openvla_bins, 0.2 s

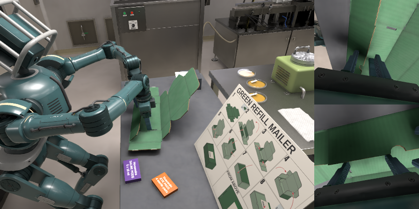R -38 76 1041, 16 82 55, -4 -55 84, 90. L -74 -3 1099, 20 89 41, 98 -18 -8, 41. Base. Camera 648, -5 -83 -55

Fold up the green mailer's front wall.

128 128 128 128 128 128 208 130 130 129 128 127 130 94 128 128 128
